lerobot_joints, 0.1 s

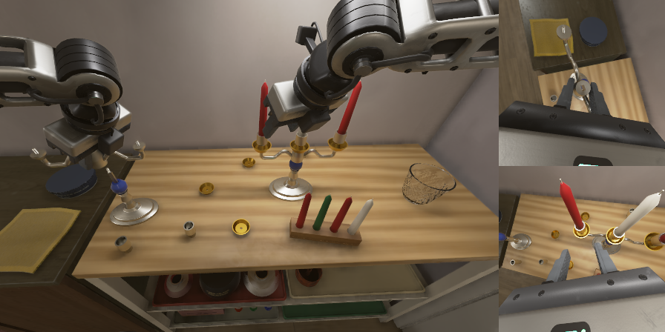R joints 119 42 -106 121 -99 65 63, 460 -96 264, 53 19 -83, 34 -94 0, 46. L joints 115 44 -114 112 -102 99 127, 456 273 218, 25 50 -83, 89 -45 0, 28. Torso joints 375. Base. Head -5 43. Camera 123 -6 480, 73 -6 -68, -8 -100 0
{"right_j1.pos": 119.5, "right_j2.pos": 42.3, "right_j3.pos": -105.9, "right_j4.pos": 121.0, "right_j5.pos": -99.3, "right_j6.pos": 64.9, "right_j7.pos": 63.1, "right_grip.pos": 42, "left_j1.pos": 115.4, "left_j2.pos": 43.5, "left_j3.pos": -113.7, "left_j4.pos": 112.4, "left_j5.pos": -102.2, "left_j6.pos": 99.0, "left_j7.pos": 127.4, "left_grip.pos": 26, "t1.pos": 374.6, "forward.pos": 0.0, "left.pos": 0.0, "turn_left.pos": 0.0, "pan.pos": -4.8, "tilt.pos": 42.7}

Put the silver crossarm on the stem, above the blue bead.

{"right_j1.pos": 119.5, "right_j2.pos": 42.3, "right_j3.pos": -105.9, "right_j4.pos": 121.1, "right_j5.pos": -99.3, "right_j6.pos": 64.9, "right_j7.pos": 63.2, "right_grip.pos": 42, "left_j1.pos": 114.6, "left_j2.pos": 45.7, "left_j3.pos": -114.5, "left_j4.pos": 116.0, "left_j5.pos": -103.0, "left_j6.pos": 99.6, "left_j7.pos": 131.2, "left_grip.pos": 0, "t1.pos": 374.7, "forward.pos": 0.0, "left.pos": 0.0, "turn_left.pos": 0.0, "pan.pos": -4.7, "tilt.pos": 42.7}
